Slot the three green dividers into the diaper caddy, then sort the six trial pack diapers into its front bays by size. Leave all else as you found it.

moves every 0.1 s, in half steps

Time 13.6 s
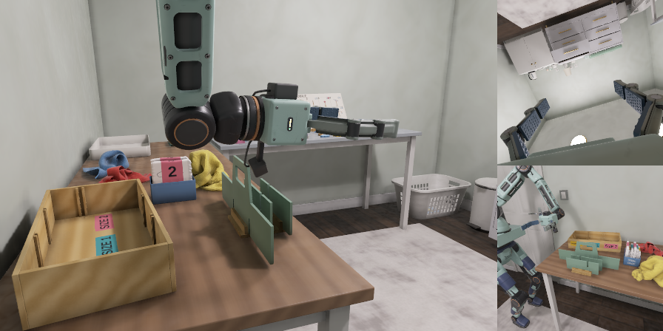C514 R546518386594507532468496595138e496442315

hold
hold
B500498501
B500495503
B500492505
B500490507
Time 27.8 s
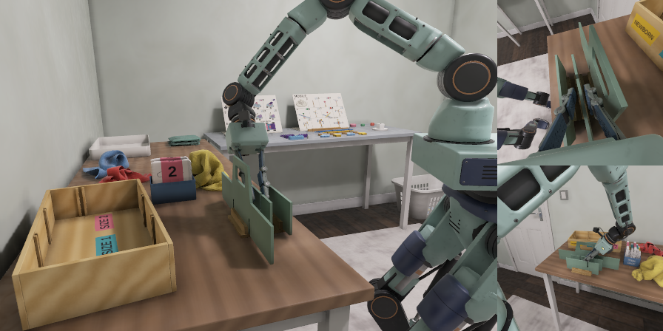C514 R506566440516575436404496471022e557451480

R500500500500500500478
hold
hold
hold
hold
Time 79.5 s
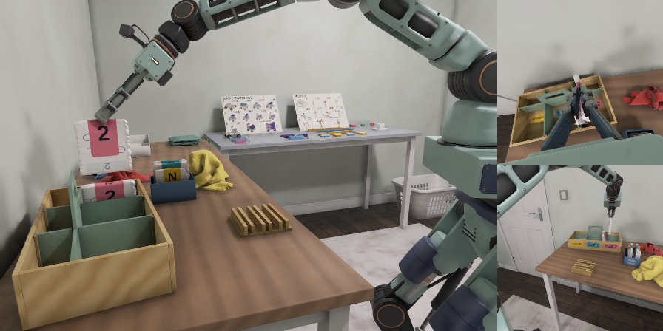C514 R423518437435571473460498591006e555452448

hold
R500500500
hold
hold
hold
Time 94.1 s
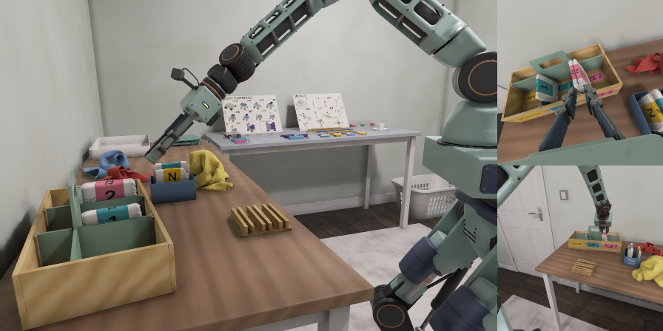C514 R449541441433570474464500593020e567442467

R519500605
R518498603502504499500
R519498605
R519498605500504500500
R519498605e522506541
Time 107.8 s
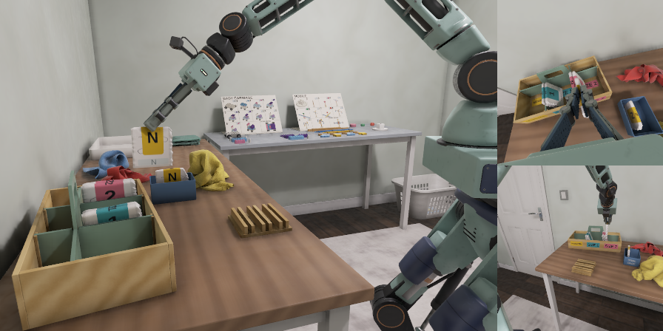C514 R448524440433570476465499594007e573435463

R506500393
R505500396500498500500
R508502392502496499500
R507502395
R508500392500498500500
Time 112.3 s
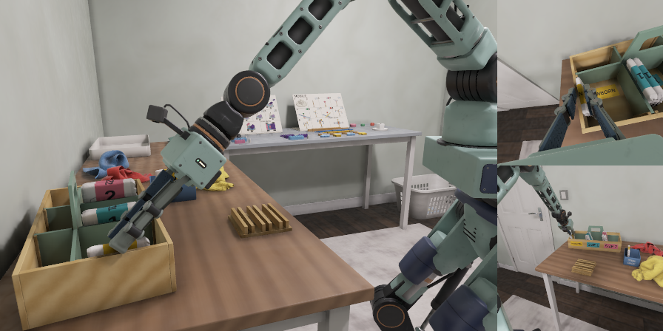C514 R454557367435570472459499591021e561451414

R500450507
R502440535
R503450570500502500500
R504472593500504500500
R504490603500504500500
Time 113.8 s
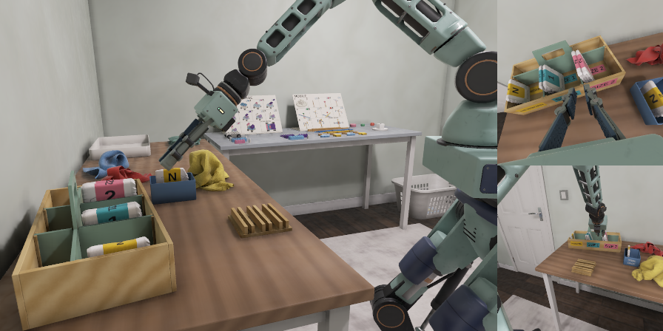C514 R457544439433570477467499594021e571440473

R503498606500504500500
R504500608500504500500
R506500607500504500500
R504500608e526520557
R504498603500502500500e523522549
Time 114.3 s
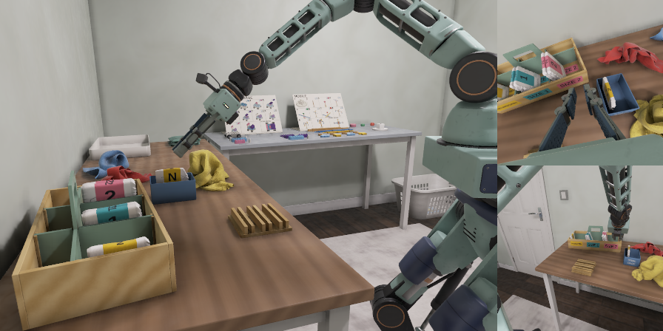C514 R458543468432570478469500595021e578445491

R504498596500504500500e523522545
R504500574
R501500549500502500500
R499500524
hold
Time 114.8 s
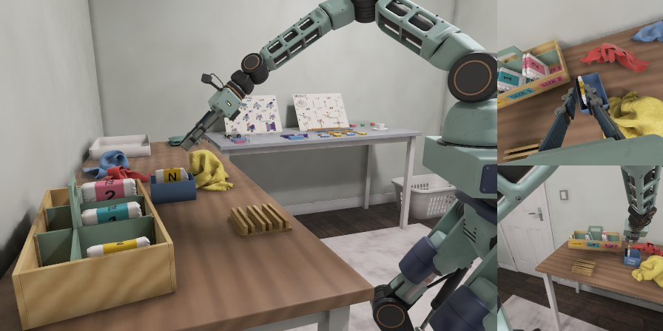C514 R458543486432570480471500596021e583450499

hold
hold
R484512494500500500503
R468526488
R457540483
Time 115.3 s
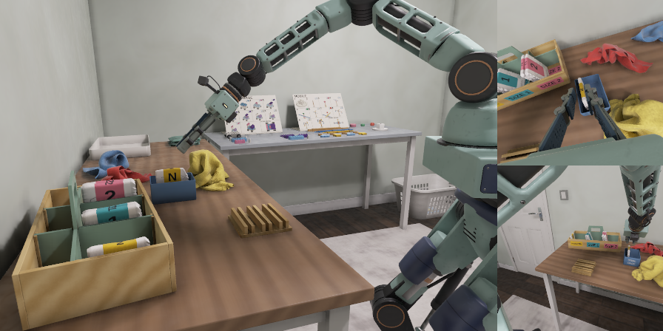C514 R455546485432570479471500596024e579452499

R458544484
R472544490500500500500
R488538496
R498530501
R502524499
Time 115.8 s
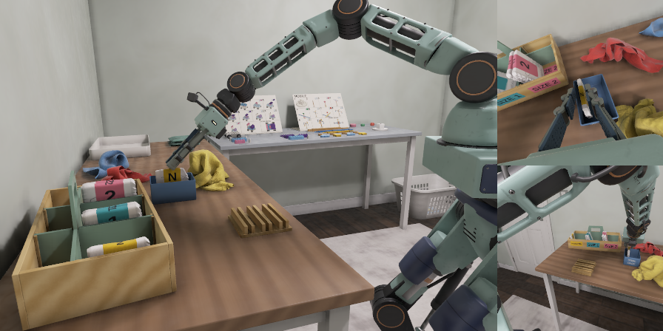C514 R449556482432570479471500596024e571461498

R502514499
hold
hold
hold
R500500500500500500485
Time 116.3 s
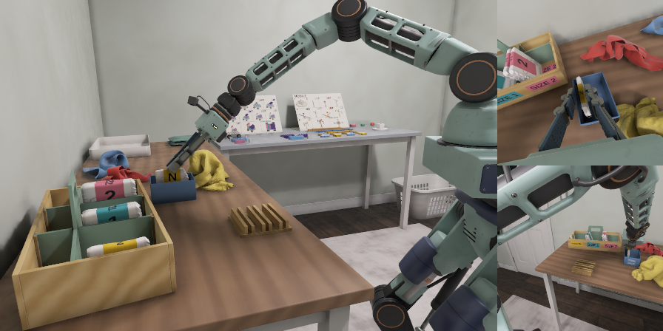C514 R449558482432570479471500596024e571462499

hold
hold
hold
R500498500
R500480500
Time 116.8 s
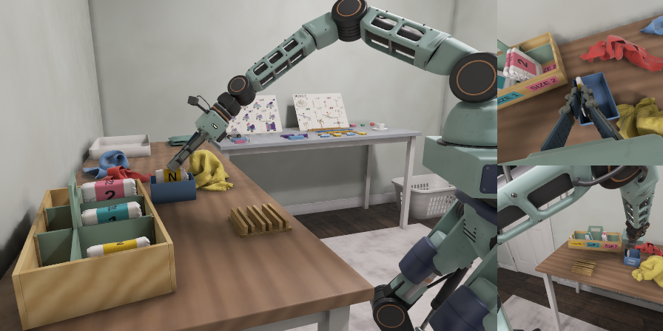C514 R449558482432570479471500596007e571462499

R500460500
R500440500
R500428500
R501412497
R500400493
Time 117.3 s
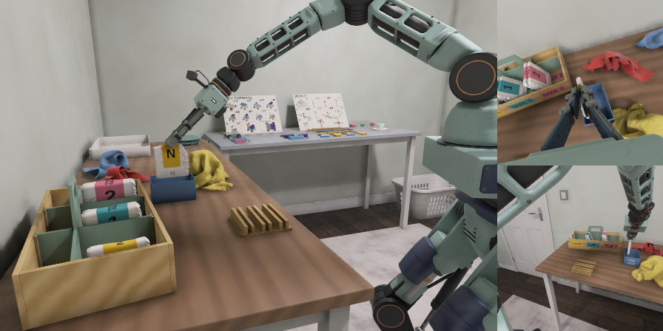C514 R449538482432570479471500596007e575452495

R500402471500498500500
R500418445
R499450419500496500500
R500480402
R499498393498496501500
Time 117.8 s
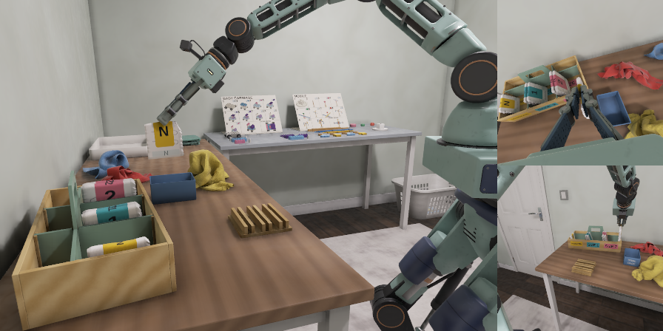C514 R449523466432570478469500595007e578440482

R499500390498496501500
R500502392499496498500
R501500389499496498500
R501500389500496500500
R502502391500496500500
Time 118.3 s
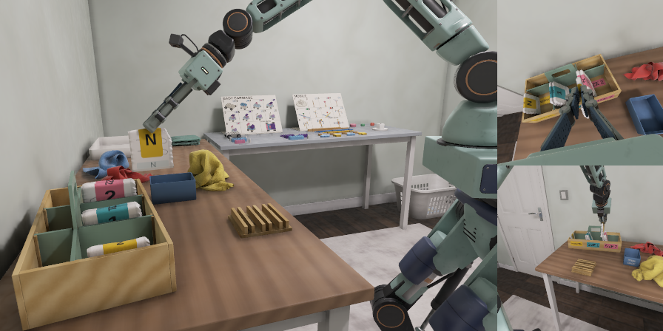C514 R449524432434570475465501594007e574435467

R501502394498496501500
R501502394497496499500
R501500394499496498500
R500500392500496500500
R501500389500496500500
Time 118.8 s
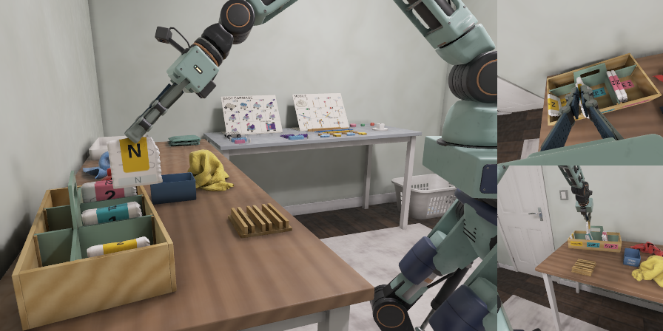C514 R450524403435570472462502592007e570434449

R500500392
R501502396498496501500
R500502402498496501500
R501502425
R501498447500498500500
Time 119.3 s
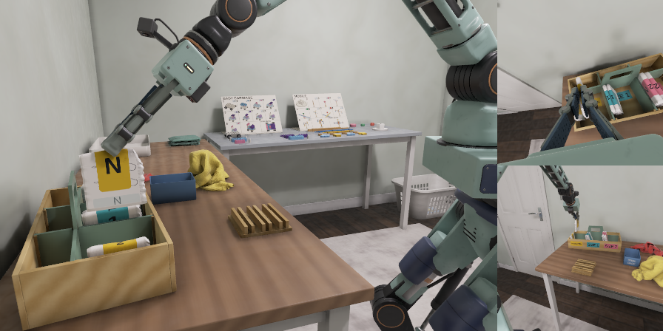C514 R450525378436570470459502591007e569437431

R501498476
hold
hold
hold
hold
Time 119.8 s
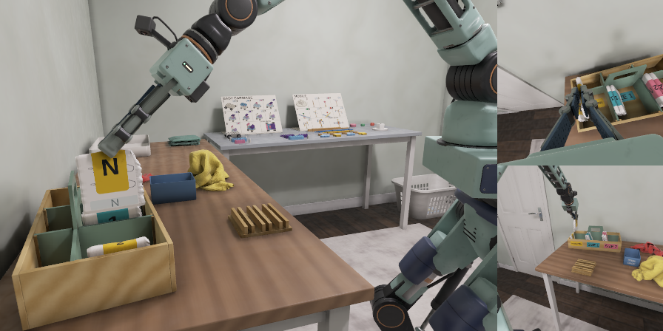C514 R450524376436570469459502591007e568437429

R500500500
hold
hold
hold
R500526500
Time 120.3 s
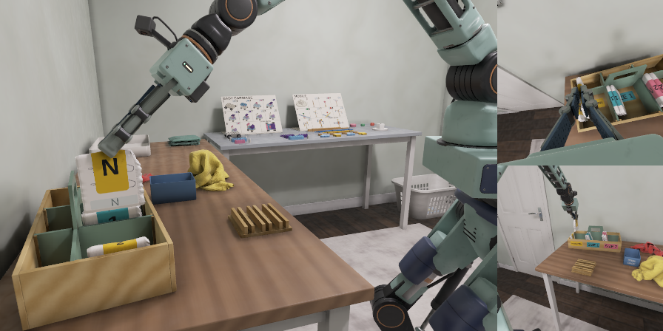C514 R450525376436570469459502591007e568437429

R498554501
R498578501
R498586501
R500586500
R500582500
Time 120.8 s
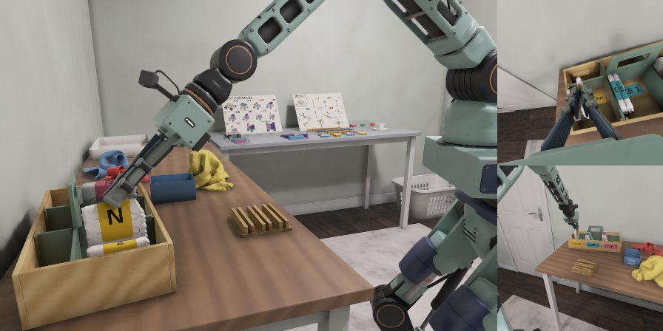C514 R450547376436570469459502591007e561445427

R501566502
R503548501
R503532493
R504522485
R510512479
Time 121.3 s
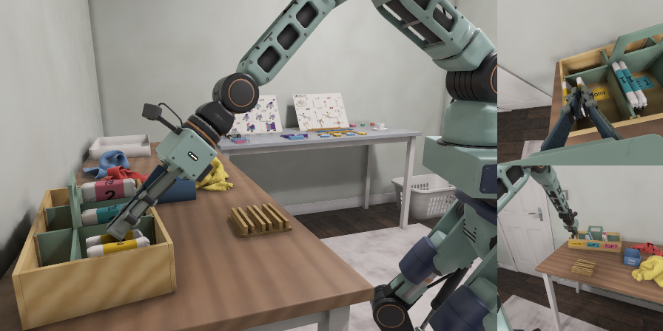C514 R451557374436570469459502591007e557451425

R511504481
R506500487
hold
hold
hold
R500500500500500500510
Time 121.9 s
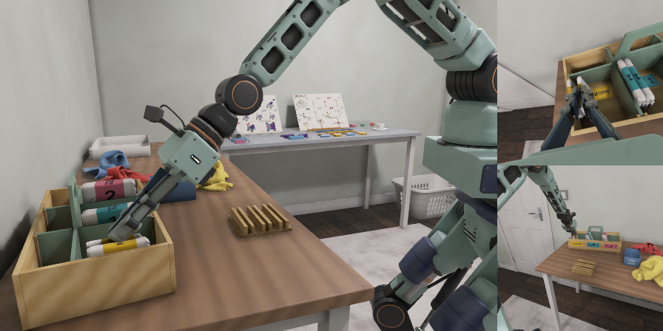C514 R452558372436570469459502591007e558451422

hold
hold
hold
R502496499
R502474499
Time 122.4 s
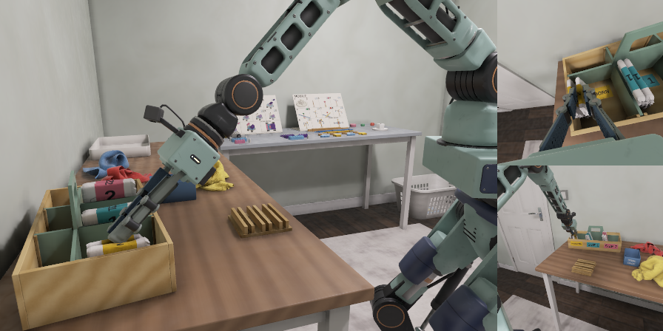C514 R452558372436570469459502591017e558451422

R500452500
R500448500
R500458500
R500476500
hold
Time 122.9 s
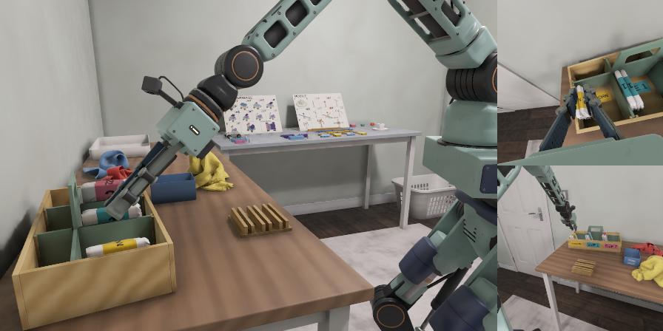C514 R452546372436570469459502591017e562445423

hold
hold
R500474500500500500540
R504444502500500500540
R519418507500500500540
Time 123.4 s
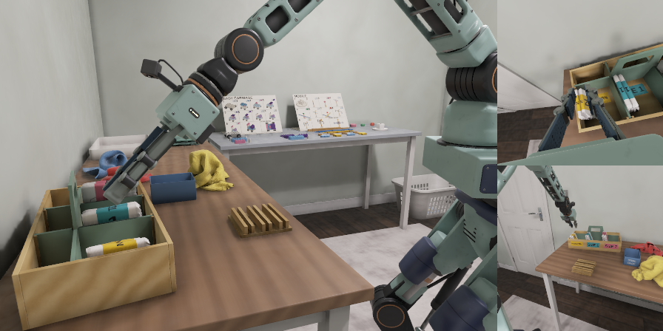C514 R452540372436570469459502591024e564443424

R537412512500500500540
R555418518500500500540
R571432525500500500540
R580442526500500500537
R580448526
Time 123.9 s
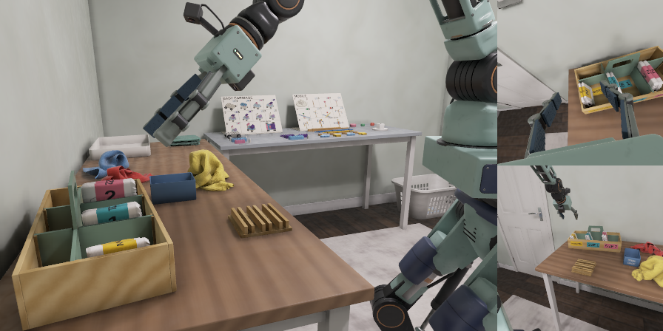C514 R470518378435570469459502591099e583426430

R562462521
R542478516
R519492507
R506498501
hold
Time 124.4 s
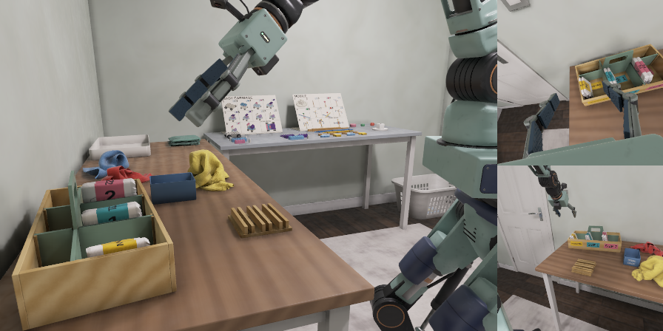C514 R478514381435570469459502591101e593420434

hold
hold
hold
hold
hold
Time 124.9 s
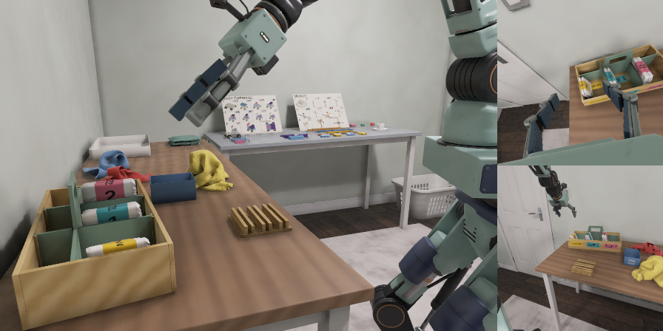C514 R478514381435570469459502591101e593420434

done
